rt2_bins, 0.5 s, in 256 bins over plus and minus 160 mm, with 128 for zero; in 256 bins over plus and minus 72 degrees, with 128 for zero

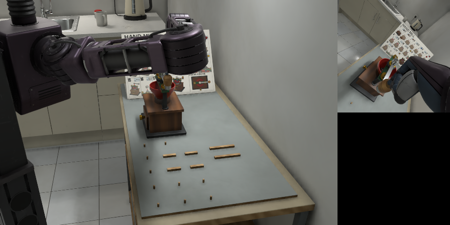R 415 -168 270, 0 1 -100, 57 82 1, 0, tips 17 37 68, 15 37 103, 5 36 63, -8 34 56, -19 33 50. Base. Camera -318 -889 656, 63 62 -46, 70 -72 0

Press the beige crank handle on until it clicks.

0 128 128 139 128 128 128 255 128 128 128 127 132 129 128 128 128 128 128 128 128 128 128 128 128 128
